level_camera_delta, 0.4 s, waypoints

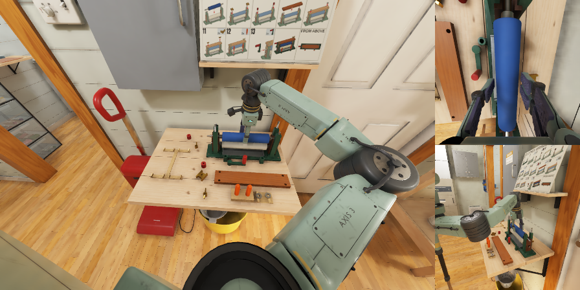R 124 417 507, 1 99 14, 7 -14 99, 51. Base. Head 21 43. Camera 539, 0 69 73, 100 0 0

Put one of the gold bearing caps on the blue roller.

R509470508513511504494 B500500500 E499499
